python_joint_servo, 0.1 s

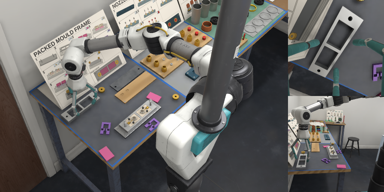R joints 74 15 -99 50 -94 70 37, 636 -47 835, 0 0 -100, -100 0 0, 89, tips 0 -50 200, 44 25 199, -44 26 199. Torso joints 468. Base. Camera -283 518 2182, 43 -46 -78, -73 -69 1
arm.servo_j([1.299, 0.266, -1.725, 0.878, -1.644, 1.227, 0.644])
arm.gripper.move(0.089)
arm.move_thumb(0.000, -0.050, 0.200)
arm.move_index(0.044, 0.025, 0.199)
arm.move_middle(-0.044, 0.026, 0.199)
torso.move(0.468)
base.move(0.000, 0.000, 0.000)

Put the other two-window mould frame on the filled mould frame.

arm.servo_j([1.285, 0.259, -1.726, 0.857, -1.645, 1.216, 0.632])
arm.move_thumb(0.000, -0.051, 0.200)
arm.move_index(0.044, 0.026, 0.199)
